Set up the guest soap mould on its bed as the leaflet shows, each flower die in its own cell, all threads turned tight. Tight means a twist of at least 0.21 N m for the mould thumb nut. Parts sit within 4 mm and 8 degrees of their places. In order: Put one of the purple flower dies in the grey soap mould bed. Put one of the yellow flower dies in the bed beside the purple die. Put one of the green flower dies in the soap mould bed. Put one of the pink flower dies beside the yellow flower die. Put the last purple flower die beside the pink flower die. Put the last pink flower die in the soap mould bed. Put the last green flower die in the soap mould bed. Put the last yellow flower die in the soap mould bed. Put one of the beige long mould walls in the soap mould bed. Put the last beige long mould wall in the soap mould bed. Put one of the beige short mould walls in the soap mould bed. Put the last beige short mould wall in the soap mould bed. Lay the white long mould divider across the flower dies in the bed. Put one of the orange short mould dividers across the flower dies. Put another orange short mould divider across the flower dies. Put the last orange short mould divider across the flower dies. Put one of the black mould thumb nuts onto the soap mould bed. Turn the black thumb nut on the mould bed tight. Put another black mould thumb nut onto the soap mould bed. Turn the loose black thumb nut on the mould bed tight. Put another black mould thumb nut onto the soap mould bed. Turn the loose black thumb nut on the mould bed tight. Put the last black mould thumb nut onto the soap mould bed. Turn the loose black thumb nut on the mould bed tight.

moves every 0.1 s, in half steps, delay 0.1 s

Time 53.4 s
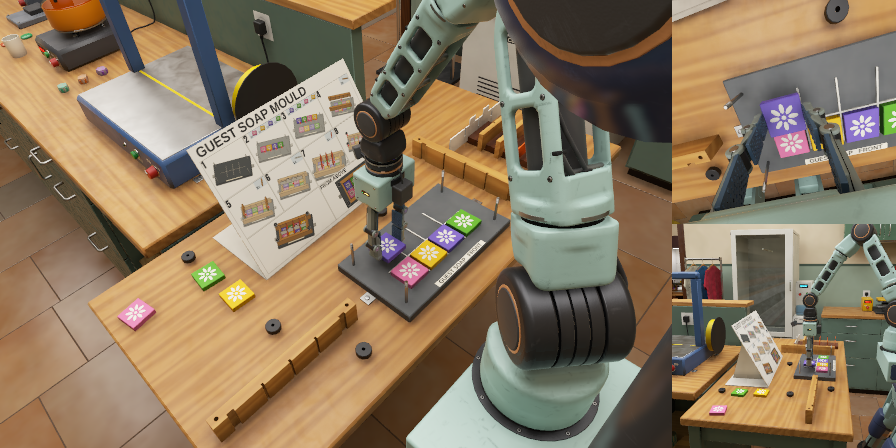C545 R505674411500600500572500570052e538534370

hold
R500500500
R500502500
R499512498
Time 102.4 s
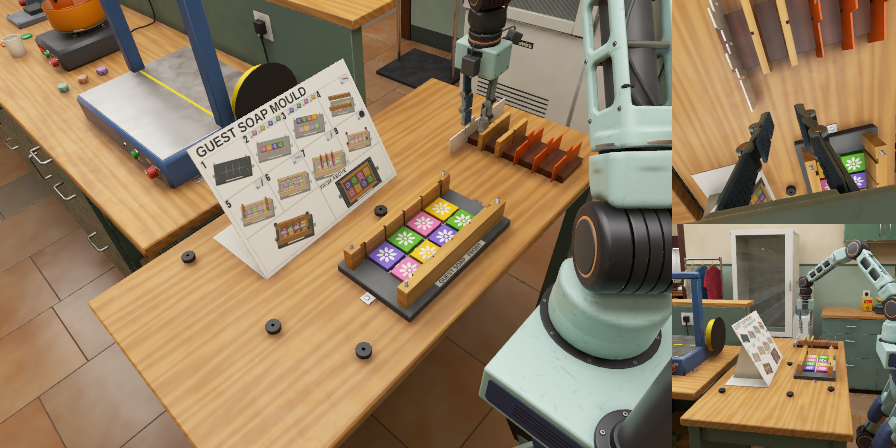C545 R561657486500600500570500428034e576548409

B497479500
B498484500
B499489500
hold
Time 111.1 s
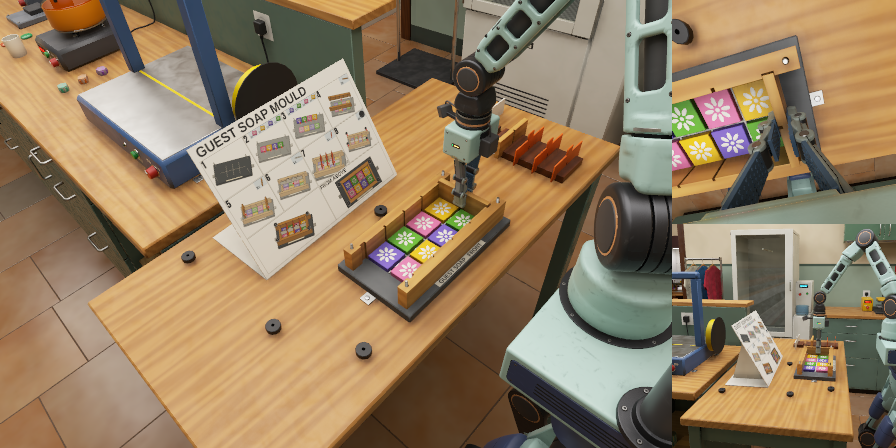C545 R547675442499600499572502570011e584537403

hold
hold
R500500500
hold
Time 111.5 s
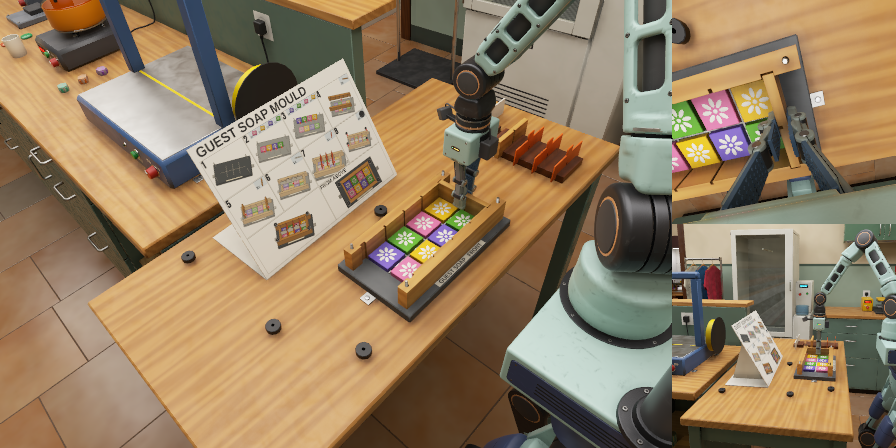C545 R547677442499600499572501570011e584538404

hold
hold
R500500500500500500515
hold
hold
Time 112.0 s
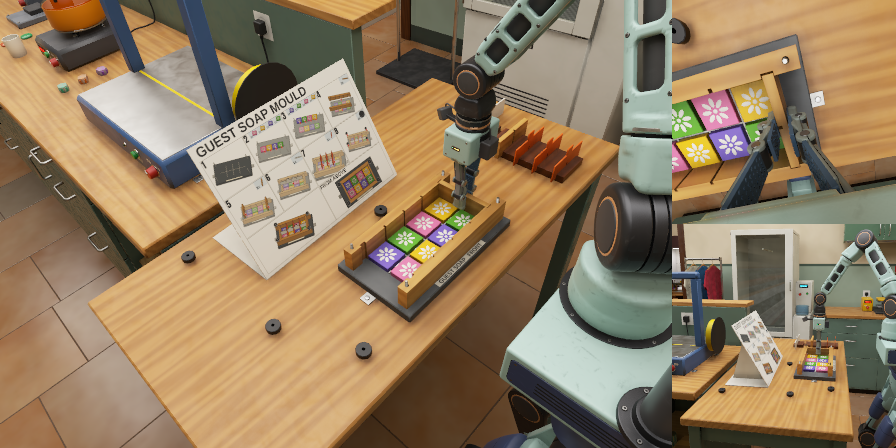C545 R547677442499600499572501570016e584538403

hold
R500492500500502500500
R498474501500508500500
R502450506500518500504
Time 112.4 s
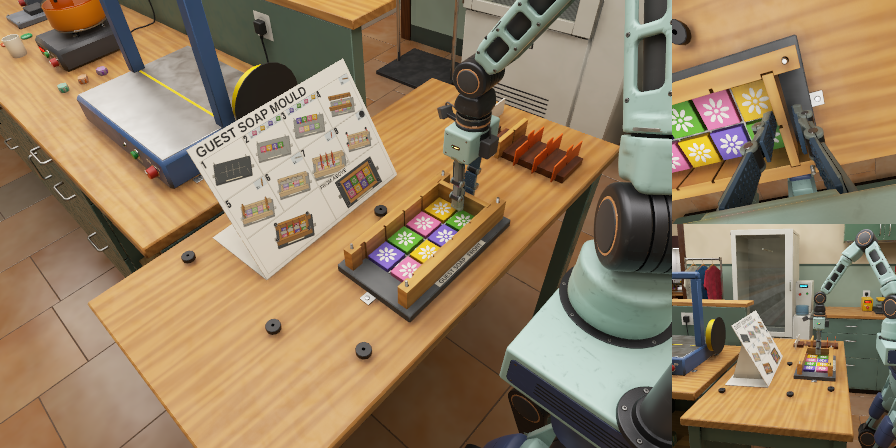C545 R547675442499600499573501569026e584537403

R510422516499536498500
R522414532499552498500
R542436564500562500500
R558464592500566500500
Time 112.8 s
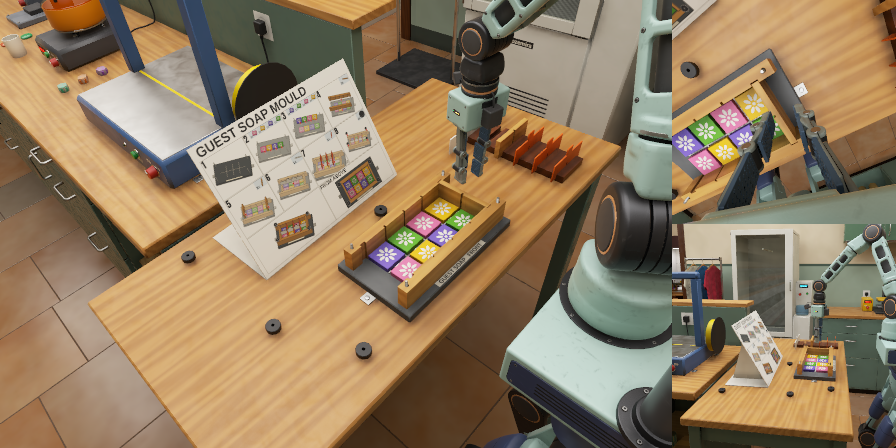C545 R551659447499600500590501543030e585531393

R568490603500566500500
R569506605499566498500e520536557
R569510605499564498500
R570510607502564499500
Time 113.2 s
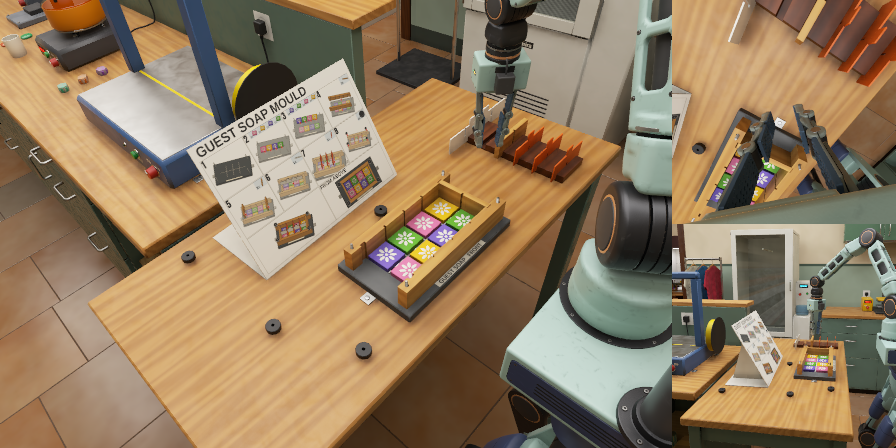C545 R566657469499600499600501494030e589536400

R570508607502566499500
R568512603501564497500
R560522591501558497500
R547530573501550497500
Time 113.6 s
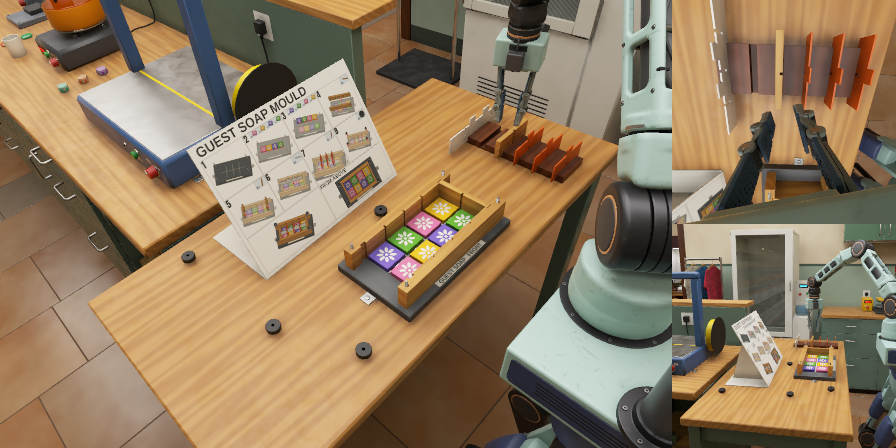C545 R581659492499600499585500447030e591547414

R527536541502536499500
R510532518502520499500
R502518506502508499500
hold
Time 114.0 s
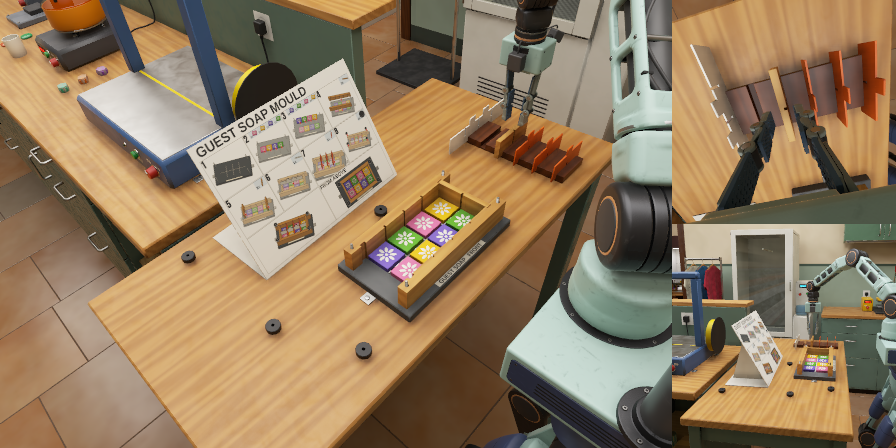C545 R587666500499600499570500429030e591557422

R499500498502500499500
hold
hold
R500514500e508508504
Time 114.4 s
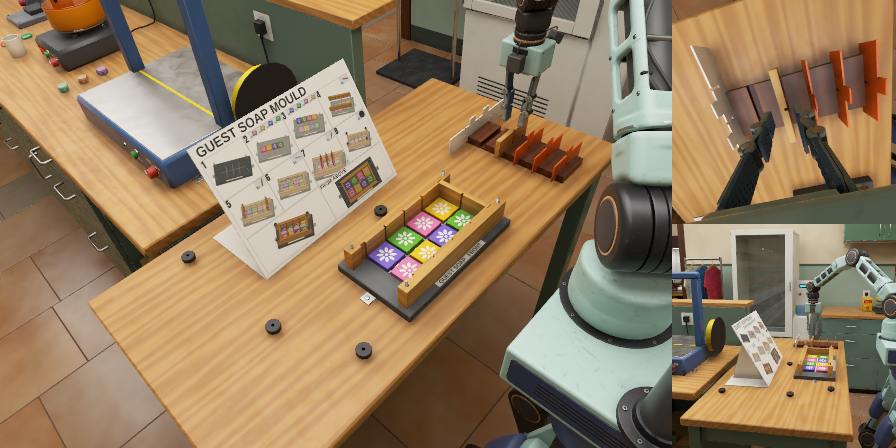C545 R587666500500600500570500428030e591557422

R500532500
R500544500
R498548501
R500542500
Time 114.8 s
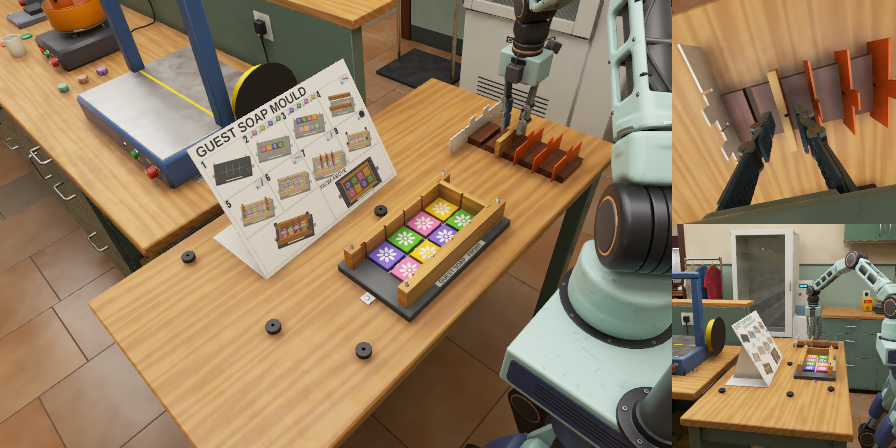C545 R587672500500600500570500428030e592560424

R500532500
R500520500
R500510500500500500470
R500504500
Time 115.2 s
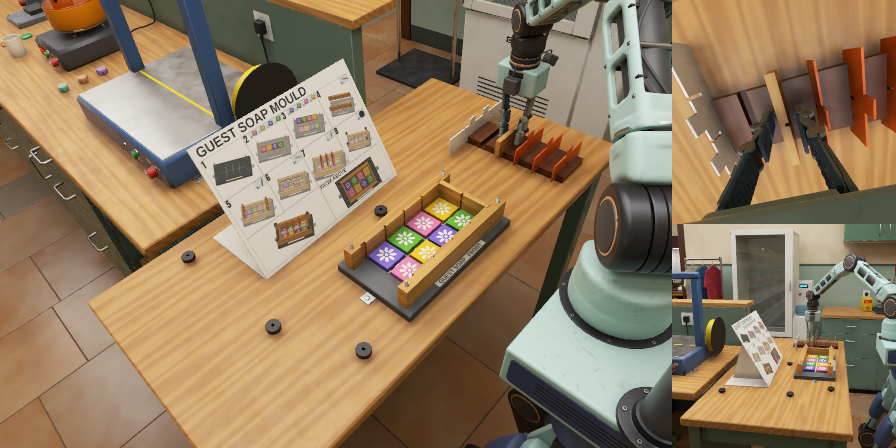C545 R587679500500600500570500428030e592564426

R500502500
hold
hold
hold
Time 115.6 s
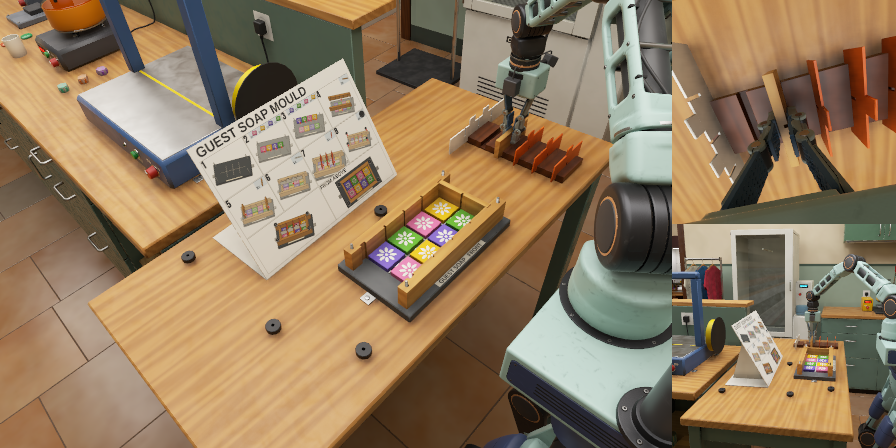C545 R587680500500600500570500428011e592564426

hold
R499478498
R496454495500498500500
R481432477500490500500
